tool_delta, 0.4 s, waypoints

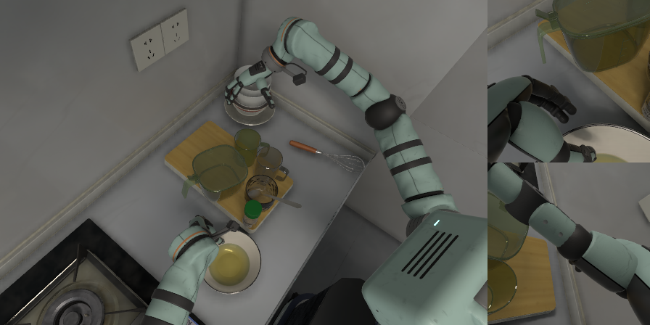R 63 573 553, 1 100 0, -99 0 -14, 73, tips 103 4 28, 18 89 104, 3 90 105. L -7 724 237, 49 87 7, 62 -29 -73, 40, tips 12 -13 105, 18 -66 105, 3 -65 105. Camera 796, 8 85 53, 100 -9 0

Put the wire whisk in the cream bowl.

R500500500500500500499t500500500i500500500m500500500 L490505455500500500501t500500500i500500500m500501500
